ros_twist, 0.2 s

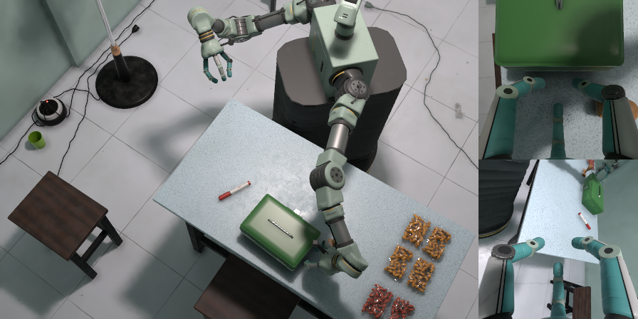R 474 -30 881, -21 77 -60, 83 46 30, 50, tips 0 -33 146, 28 17 147, -28 17 147. L 282 716 759, 30 -37 -88, -38 -89 24, 50, tips 0 33 146, 28 -16 147, -28 -17 146. Camera 626 1182 2678, -7 -43 -90, -98 20 -2

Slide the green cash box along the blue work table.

right_twist: {linear: {x: 0.000, y: 0.000, z: 0.000}, angular: {x: 0.00, y: 0.00, z: 0.00}}
right_gripper: {position: 0.050}
right_thumb: {thumb_x: 0.000, thumb_y: 0.000, thumb_z: 0.000}
right_index: {index_x: 0.000, index_y: 0.000, index_z: 0.000}
right_middle: {middle_x: 0.000, middle_y: 0.000, middle_z: 0.000}
left_twist: {linear: {x: 0.026, y: -0.032, z: -0.004}, angular: {x: 0.00, y: 0.00, z: 0.00}}
left_gripper: {position: 0.050}
left_thumb: {thumb_x: 0.000, thumb_y: 0.000, thumb_z: 0.000}
left_index: {index_x: 0.000, index_y: 0.000, index_z: 0.000}
left_middle: {middle_x: 0.000, middle_y: 0.000, middle_z: 0.000}
